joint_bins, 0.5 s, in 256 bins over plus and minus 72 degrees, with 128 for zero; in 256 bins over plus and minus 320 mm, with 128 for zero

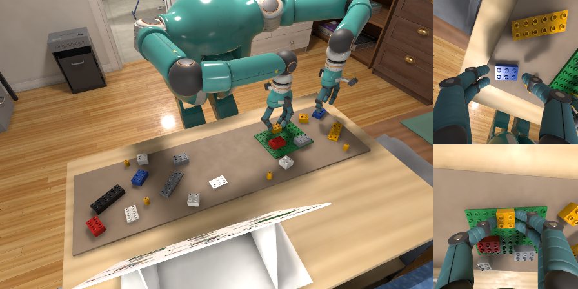R joints 117 28 -80 96 91 -85 0, 423 79 823, 0 0 -100, -6 100 0, 30, tips 0 -24 145, 12 24 147, -12 23 147. L joints 85 89 -56 125 -88 84 -9, 425 284 841, 2 -1 -100, 39 -92 2, 55, tips 0 37 145, 12 -36 146, -12 -36 146. Torso joints 378. Base. Camera 1004 -380 1436, -67 26 -70, 41 91 -5

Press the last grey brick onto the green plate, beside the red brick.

131 151 134 149 137 123 129 112 128 123 128 128 132 128 128 133 128 129 128 128 128 128 128 128 112 128 128 128 128 128 128 128 128 128 127 128 128 128
